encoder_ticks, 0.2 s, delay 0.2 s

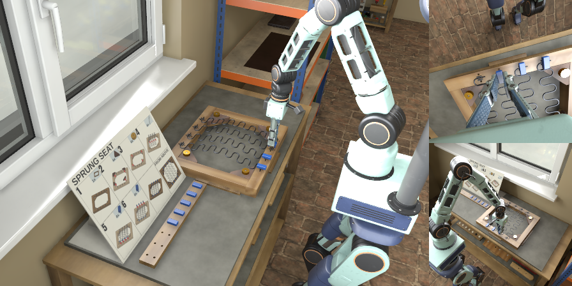R joints 12 30 -18 126 21 26 -47, 370 -182 103, 0 0 -100, 0 100 0, 15. Torso joints 413. Base. Camera 115 1137 1070, 28 -75 -60, -92 -38 5
2187,2395,1841,3478,2290,2349,1508,15,413,0,0,2048

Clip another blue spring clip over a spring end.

2187,2411,1844,3476,2294,2338,1514,8,413,0,0,2048
